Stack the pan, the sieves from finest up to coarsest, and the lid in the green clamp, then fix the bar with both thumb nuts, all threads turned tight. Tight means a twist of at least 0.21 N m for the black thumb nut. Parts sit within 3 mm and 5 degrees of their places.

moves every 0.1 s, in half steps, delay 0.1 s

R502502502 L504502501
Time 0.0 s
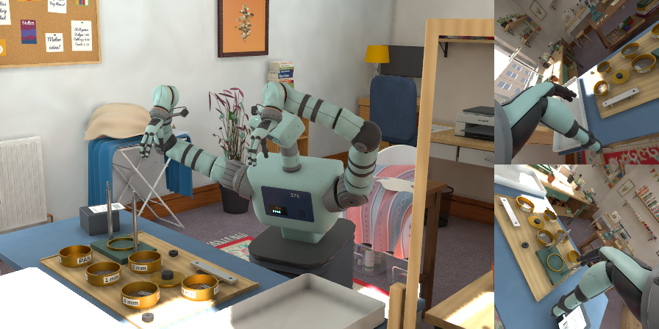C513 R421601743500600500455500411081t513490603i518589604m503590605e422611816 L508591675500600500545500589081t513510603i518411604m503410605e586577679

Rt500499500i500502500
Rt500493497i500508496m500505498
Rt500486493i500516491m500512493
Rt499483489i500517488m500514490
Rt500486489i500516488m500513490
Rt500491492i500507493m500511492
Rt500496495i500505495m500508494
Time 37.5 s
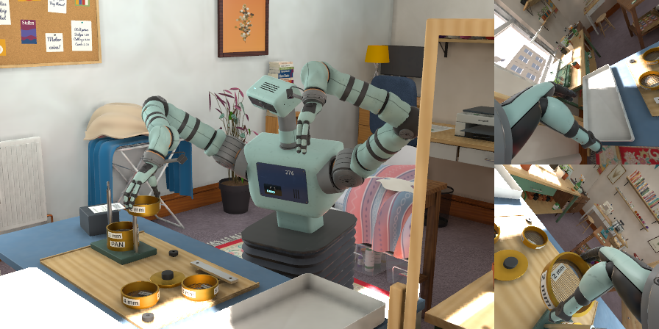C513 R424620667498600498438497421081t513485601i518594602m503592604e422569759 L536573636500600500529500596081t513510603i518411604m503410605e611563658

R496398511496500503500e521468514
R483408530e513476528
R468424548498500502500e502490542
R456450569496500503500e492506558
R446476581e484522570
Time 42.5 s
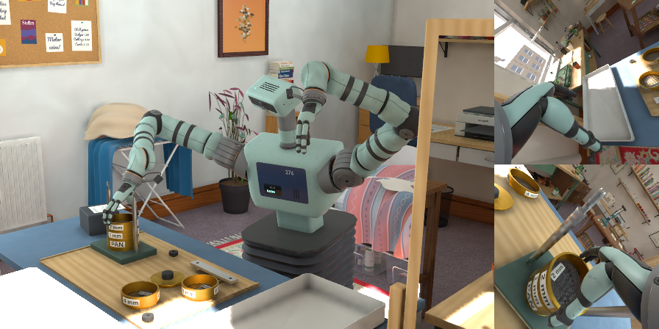C513 R401645700497600502438500421081t513478597i518601597m503600599e415587790 L536573636501600500529500596081t513510603i518411604m503410605e611563658

R502410500
R502402502t500498497e510474498
R504402497
R509404482
R514416463
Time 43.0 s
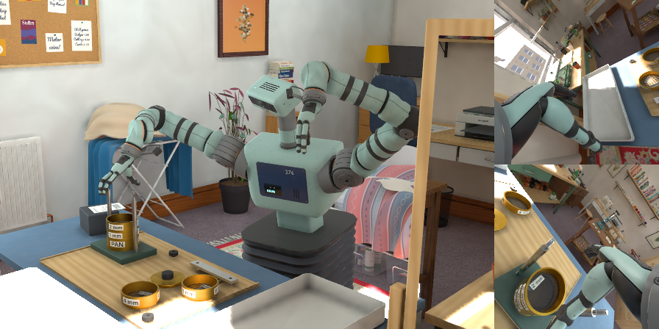C513 R401621699497600502438500421081t513469589i518610589m503611591e417582792 L536573636501600500529500596081t513510603i518411604m503410605e611563658

R523446437
R531476415
R533496404e515458404
R533512404498500500500e519466403
R532524409e519480405
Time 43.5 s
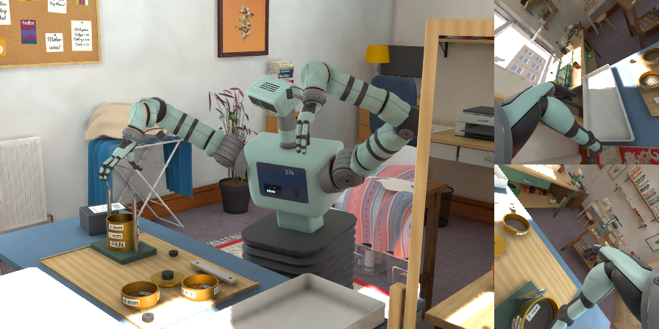C513 R407608681498600503438501421081t512469588i518610589m503611591e419572773 L536573636501600500529500596081t513510603i518411604m503410605e611563658

R531538411
R529548413496500499500
R530558417
R526564422
R527566424
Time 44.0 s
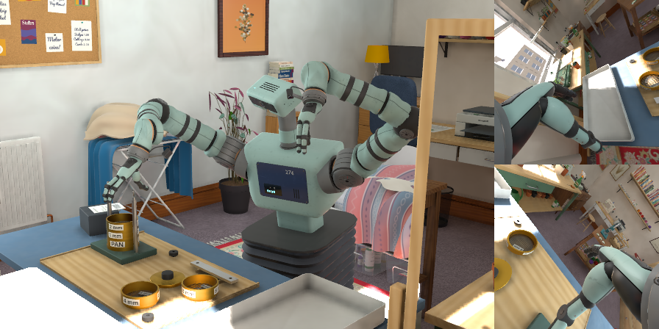C513 R415618656499600502438501421081t512469588i518610589m503611591e424571748 L536573636500600500529500596081t513510603i518411604m503410605e611563658

R527566424
R527566424496500501500
R527566424
R525568424e545548421
R525568424e551556422
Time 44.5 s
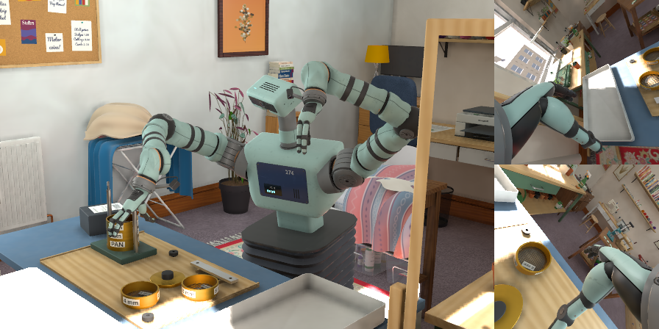C513 R422635634499600502438501421081t512469588i518610589m503611591e431581726 L536573636500600500529500596081t513510603i518411604m503410605e611563658

R525566426496500499500e553566425
R522568433
R518570444
R510562468
R504548489
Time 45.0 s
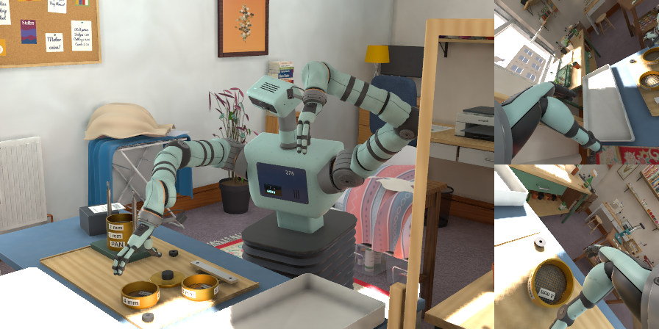C513 R429653614501600501438501421081t512469588i518610589m503611591e446600707 L537573635500600500529500596081t513510603i518411604m503410605e611563658

R500526500
hold
hold
hold
hold
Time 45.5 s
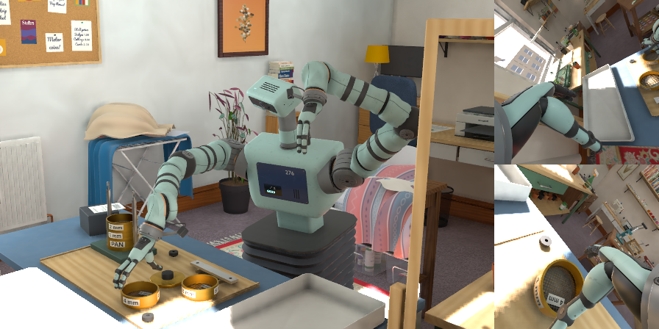C513 R429659612500600500438500421081t512469588i518610589m503611591e448605704 L537573636500600500529500596081t513510603i518411604m503410605e611563658

hold
R499502506
R497502509
hold
hold
R501500506
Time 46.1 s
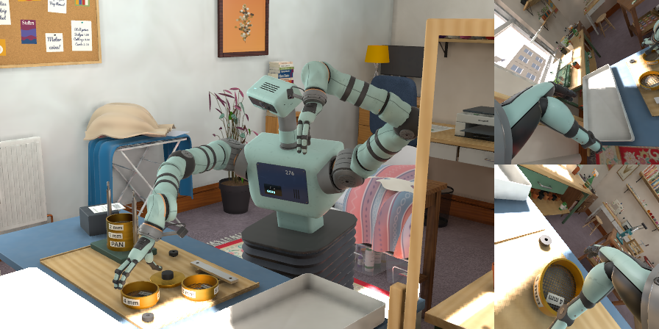C513 R429659612500600500438500421081t512469588i518610589m503611591e448605705 L537573636500600500529500596081t513510603i518411604m503410605e611563658

hold
R501508506t500505505i500495504m500495504
R501524506
R501536506i500495504m500495504
R499538504t500502502i500495504m500495504
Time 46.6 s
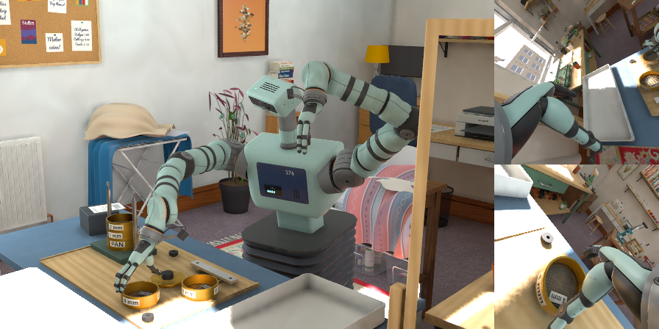C513 R429663612500600500438500421081t512473592i518606593m503606594e447606705 L537573636500600500529500596081t513510603i518411604m503410605e611563658

R499528504i500495504m500495504
R501512506t500501501i500495503m500495503
Rt500502502i500495504m500495504
Rt500503502i500495503m500495503
R501502504t500504503i500496503m500496503
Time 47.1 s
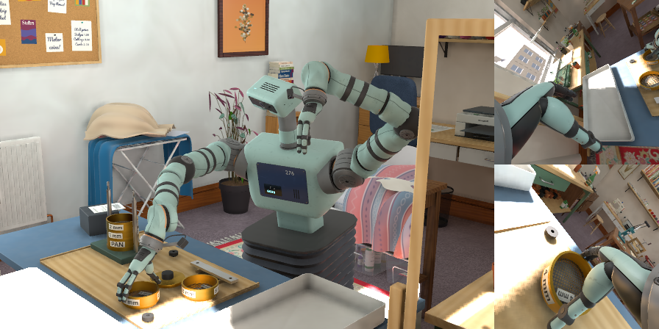C513 R429667613500600500438500421081t512475595i518600598m503599600e448609705 L537573636500600500529500596081t513510603i518411604m503410605e611563658

R501502504t500504503i500494504m500495503
Rt500504503i500495503m500495503
Rt500504502i500499500m500495503
Rt500504502m500495503
Rt500504502m500499500
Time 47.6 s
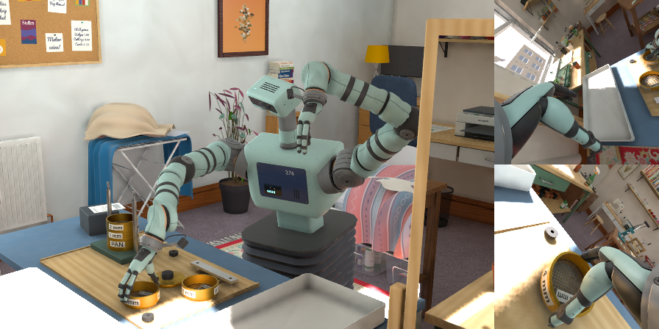C513 R429667612500600500438500421081t512481599i518596601m503593604e448609705 L537573636500600500529500596081t513510603i518411604m503410605e611563658

Rt500501501i500498501m500498500
Rt500504501i500495502m500496500
Rt501509503i500491504m500493502
Rt501514504i500489504m500491502
hold
Rt500515504i499489504m500490502
hold
R501492504
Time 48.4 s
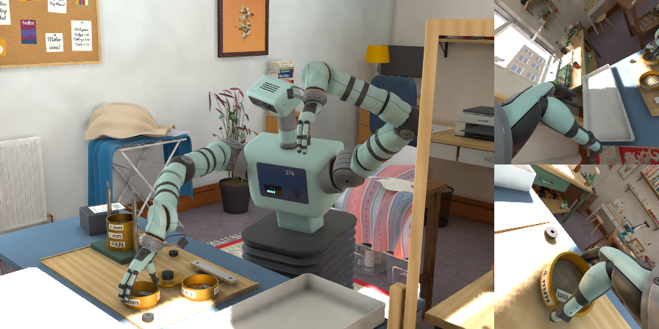C513 R429667613500600500438500421081t513485601i518594602m503592604e448609705 L537573636500600500529500596081t513510603i518411604m503410605e611563658

R501468504t499513503
R499438506
R499412514e492440512
R493404530e480426526
R485410552e462420546
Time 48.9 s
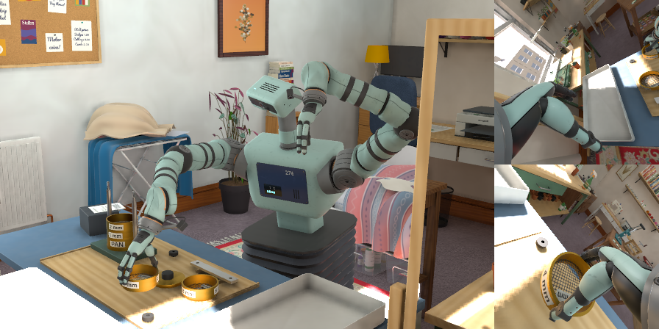C513 R429652614500600500438500421081t513486601i518594602m503592605e446601706 L537573635500600500529500596081t513510603i518411604m503410605e611563658

R478418569498500500500
R476422578
R476426580500500502500t498512503m501489502
R476426578500500502500
R477426577500500500500
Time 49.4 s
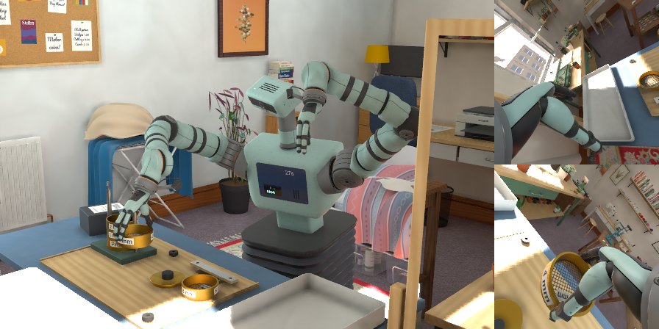C513 R423630632498600498439497421081t513486601i518594602m503592605e433581724 L536573636500600500529500596081t513510603i518411604m503410605e611563658

R477426577500500500500
R476426578e485458572
R476426578500500500500
R476426578500500502500
R476428580500500502500
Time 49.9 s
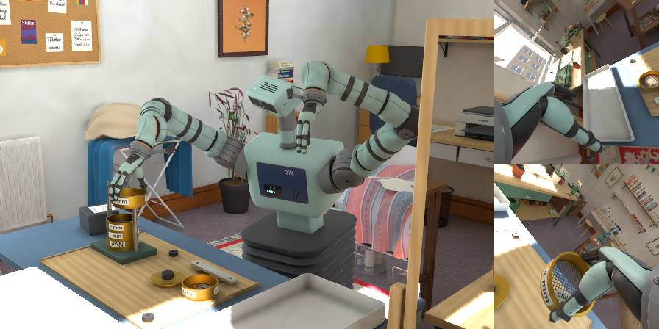C513 R416610653497600496439495421081t513485601i518594602m503592605e426569746 L536573636500600500529500596081t513510603i518411604m503410605e611563658

R474434582
R473444588498500500500
R472456594
R470470601500502502500
R468488601500502502500
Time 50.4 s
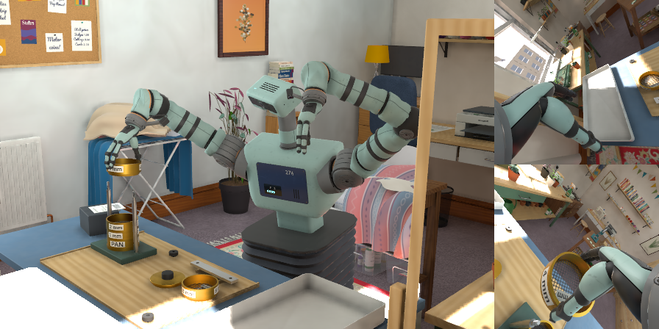C513 R409594676496600494439493421081t513485601i518594602m503592605e421568769 L536573636500600500529500596081t513510603i518411604m503410605e611563658

R468508601
R472536591500500500500
R478566569t497512502m501489501
R486590545
R494602521
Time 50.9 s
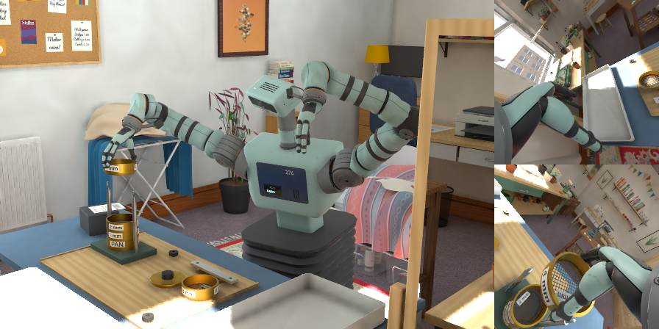C513 R401603699495600492439491421081t512486601i518594602m503592605e418580792 L536573636500600500529500596081t513510603i518411604m503410605e611563658

R501604506
R502602502500500502500
R502590502
R502566502
R502540502t499511503i499487504
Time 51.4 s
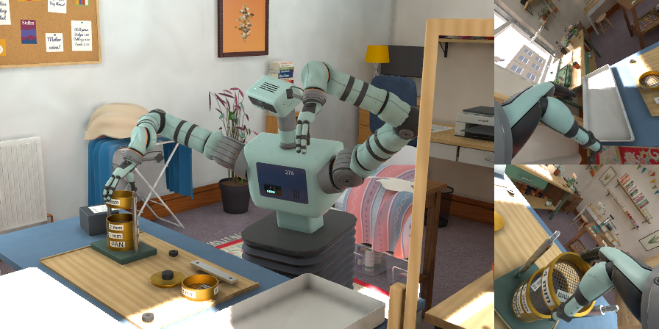C513 R401630700494600493439491421081t512486601i518595602m503593605e417587797 L536573636500600500529500596081t513510603i518411604m503410605e611563658

R502518502
hold
hold
Rt500513503i499490503
R502500502
R504500499
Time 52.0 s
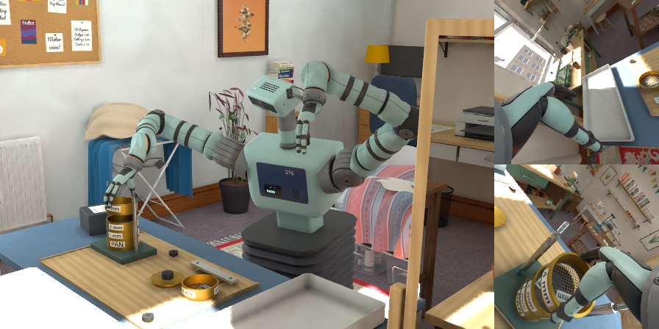C513 R401633700494600493439491421081t512485601i518593602m503592605e417587797 L536573636500600500529500596081t513510603i518411604m503410605e611563658

hold
R504500499
hold
hold
R502514500
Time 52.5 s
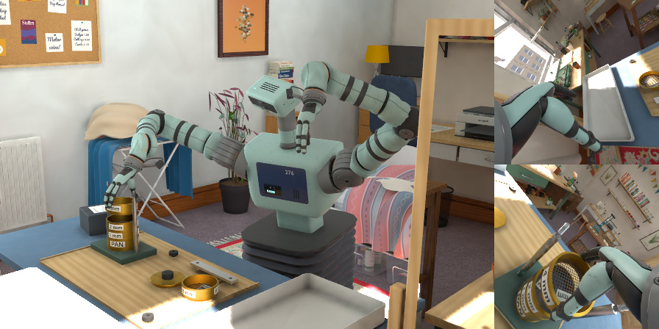C513 R401633700494600493439491421081t512486601i518594602m503593605e417587796 L536573636501600500529500596081t513510603i518411604m503410605e611563658

R504528499e501492492
R504526499498500500500
R502516502
R503512506500500500500
R505508505502500500500
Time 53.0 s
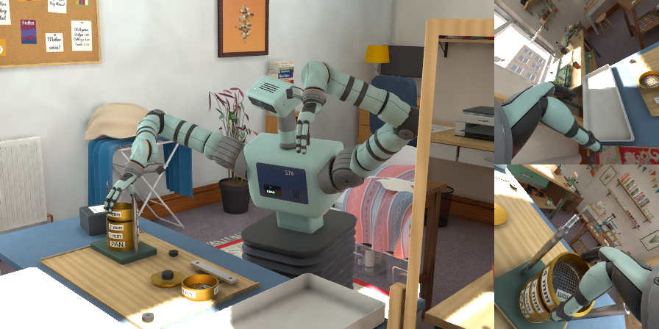C513 R401638700494600492439490422081t512486601i518594602m503592605e416587796 L536573636501600500529500596081t513510603i518411604m503410605e611563658

R502506502507500495500t499510503i499488504m501488502
R499506496512500490500
R499508496511500492500
R500508498
R500506502t500513503i499490503m501490501
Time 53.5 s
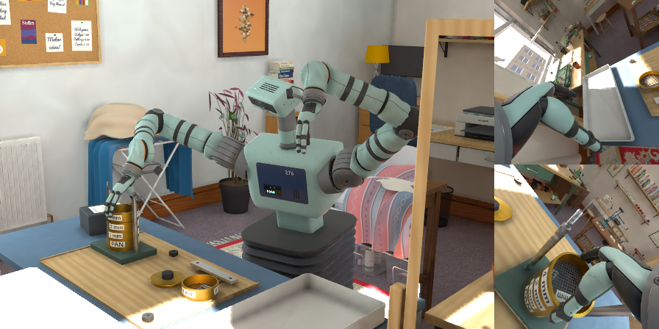C513 R401640700500600499439499421081t512484601i518593602m504591605e416586793 L536573636501600500529500596081t513510603i518411604m503410605e611563658

hold
hold
hold
Rt499508502i499492503m501491502
R500500500t499502501i500497501m500497501
Rt500499500i500501500m500501500
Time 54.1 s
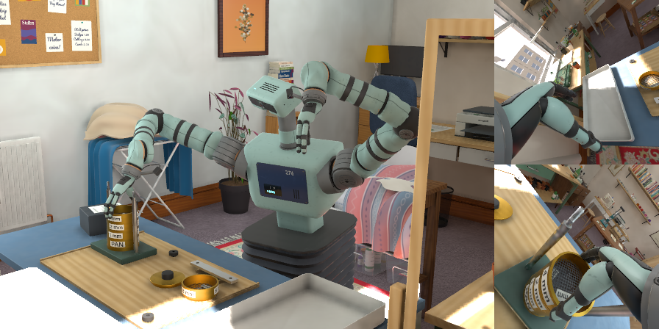C513 R401641700500600500439500421081t513486601i518594602m504593605e416586792 L536573636500600500529500596081t513510603i518411604m503410605e611563658

Rt500499499i500501499m500501499
Rt500499499i500502499m500502498
R502496502t499498498i500502498m500502498
R502478502t499496497i500505496m500507495
R502454502t500491494i500509493m500511492
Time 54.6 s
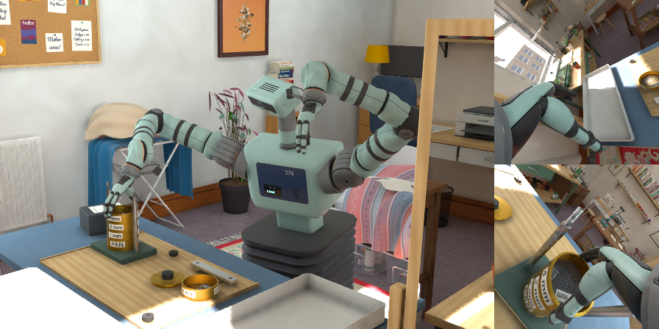C513 R401640700500600499439500421081t513482600i518597600m504595603e416586792 L536573636501600500529500596081t513510603i518411604m503410605e611563658

R502426502t499488491i499512490m500511491
R504406499t501491492m500510491
R512400490m500507494
R522410478t501498498
R543454456t500499499i500501500
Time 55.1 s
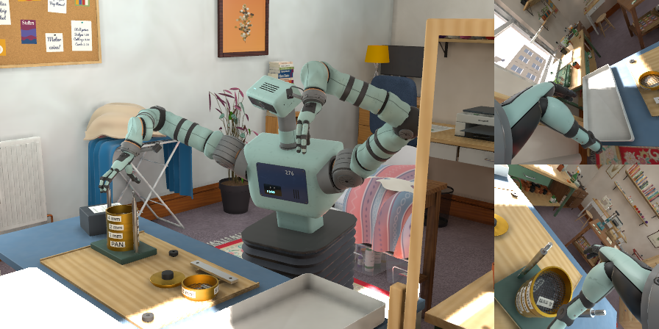C513 R402619699500600499439499421081t513470590i518609590m504609592e417582792 L536573636501600500529500596081t513510603i518411604m503410605e611563658

R559502434e506454430
R566532427e508458421
R568542427e509466417
R568546427e512474412
R568546429
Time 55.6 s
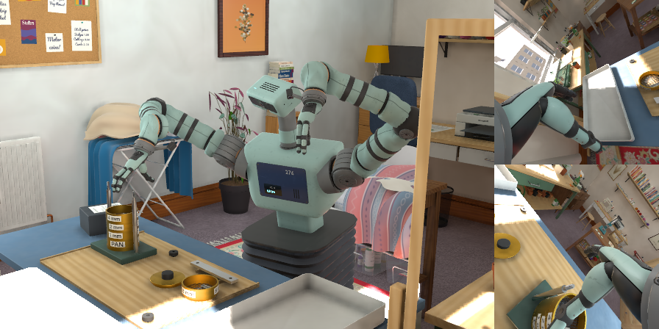C513 R417618682500600500438500421081t513469589i518610590m503611591e418573774 L536573636501600500529500596081t513510603i518411604m503410605e611563658

R566548429
R566546427
R566546429
R566546429
R566546429
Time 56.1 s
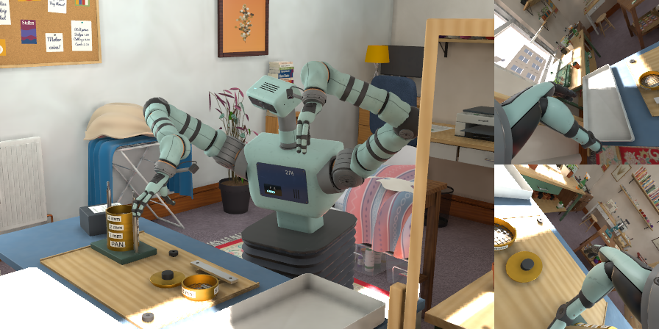C513 R435630661500600501438500421081t513469589i518610590m503611591e424570749 L536573636500600500529500596081t513510603i518411604m503410605e611563658

R566548429e549510410
R566546427e555516411
R566546427e554526417
R566546429e557532423
R564548429e562538426
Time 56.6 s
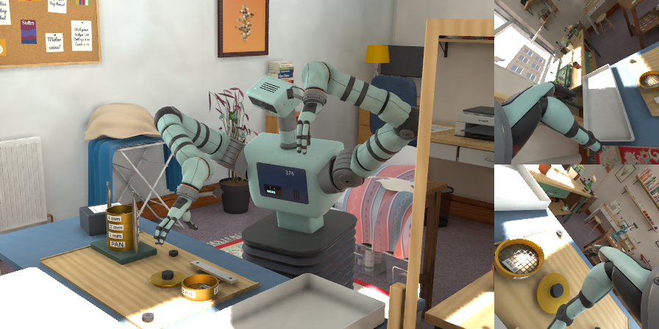C513 R453642641500600501438500421081t513469589i518610590m503611591e438575723 L537573636500600500529500596081t513510603i518411604m503410605e611563658

R559550434
R553552444
R532552464
R514546485
R502528498
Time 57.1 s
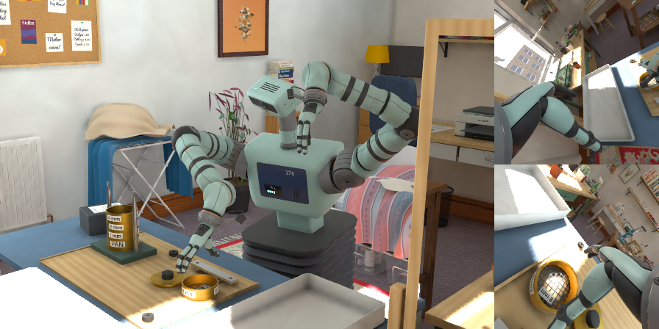C513 R468656624500600501438501421081t513469589i518610590m503611591e452587707 L537573635500600500529500596081t513510603i518411604m503410605e611563658

hold
hold
R499500504500500500500
hold
hold
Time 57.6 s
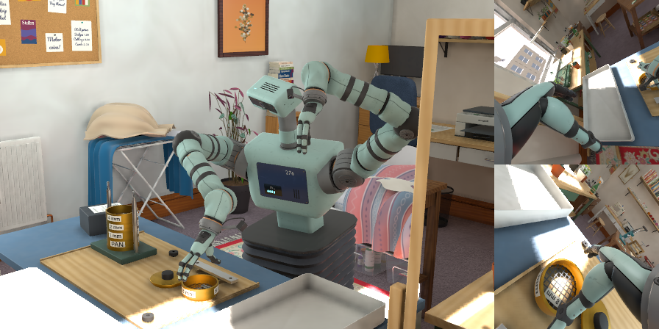C513 R468659624500600500438500421081t513469589i518610590m503611591e453589706 L537573636500600500529500596081t513510603i518411604m503410605e611563658

hold
hold
hold
R497500505
hold
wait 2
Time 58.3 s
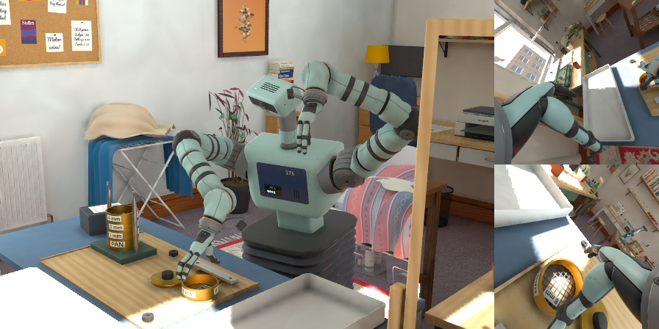C513 R468659624500600500438500421081t513469589i518610590m503611591e452589706 L537573636500600500529500596081t513510603i518411604m503410605e611563658

R500520502t500504504i500494504m500495504
R500536502
R498540502t500504504i500495504m500495504
R498534502t500503502i500496503m500495504
R501520504t500502502i500497503m500495504
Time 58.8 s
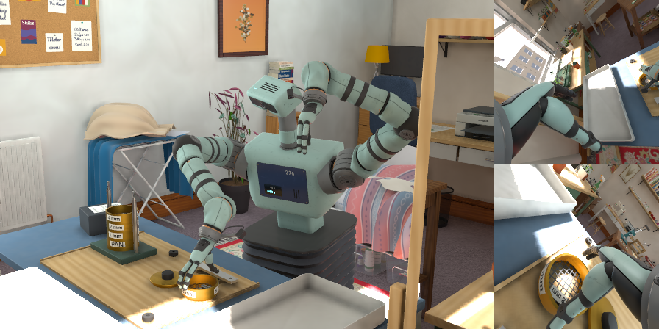C513 R468666624500600500438500421081t513473593i517605594m504606595e453593705 L537573635500600500529500596081t513510603i518411604m503410605e611563658

R501508504i500496503m500495503
Rt500502502i500496503m500495504
Rt500503502i500495503m500495503
Rt500504502i500495503m500496503
Rt500504502i500496503m500495503
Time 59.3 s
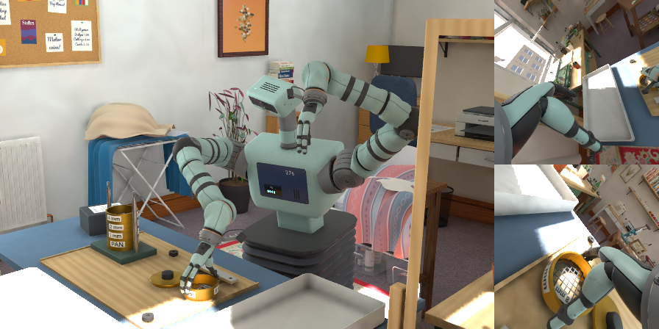C513 R468667624500600500438500421081t513477596i517598598m504598600e453594704 L537573636500600500529500596081t513510603i518411604m503410605e611563658

Rt500504503i500496503m500495503
Rt500504503i500496503m500495503
Rt500504502i501500500m500495503
Rt500504502m500499500
Rt500502500i500493503m500498500
Rt500505501i499489504m500496500
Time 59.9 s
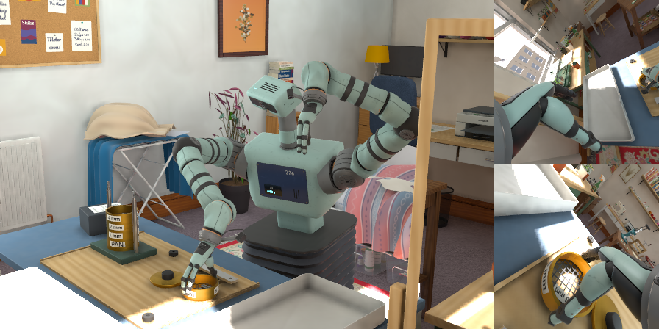C513 R468667624500600500438500421081t513482600i518596600m504593604e453594704 L537573636500600500529500596081t513510603i518411604m503410605e611563658

Rt500505502m500495501
Rt500507502i499490504m500495501
Rt500507503i500490504m500495502
Rt500509503m500495501
R499500504i500487504m500494501
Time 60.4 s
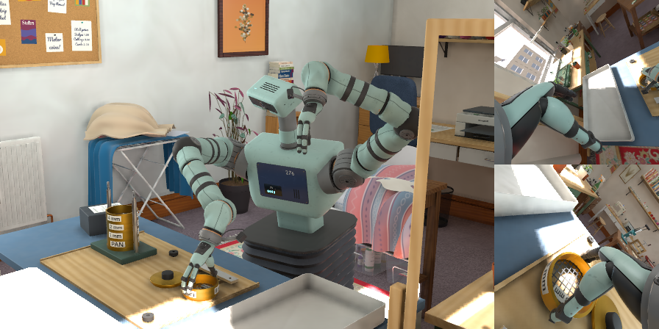C513 R468667624500600500438499421081t513484600i518594602m503592604e453594704 L537573636500600500529500596081t513510603i518411604m503410605e611563658

R499480504t500510503
R499452504
R496422509t499512503i499487504m501493501e495448519
R489404516e489438528
R474408535e473436543
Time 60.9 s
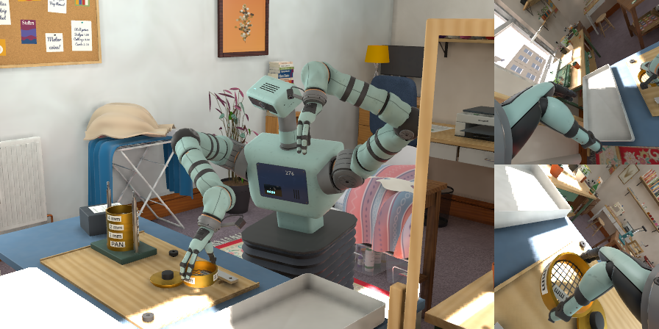C513 R467655625500600500439500421081t514485601i518593602m503592604e452588707 L537573635500600500529500596081t513510603i518411604m503410605e611563658

R456418551498500500500e456438559
R448426560e449444568
R444428563e456450569
R445430565500500502500
R445430565498500502500
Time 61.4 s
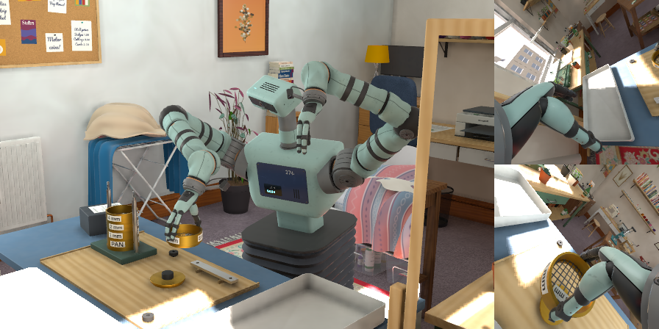C513 R455633639500600498439498421081t514485601i518594602m504592604e441572723 L536573636500600500529500596081t513510603i518411604m503410605e611563658

R445428565
R445430565500500502500
R447430565
R447430565500500502500
R444430563
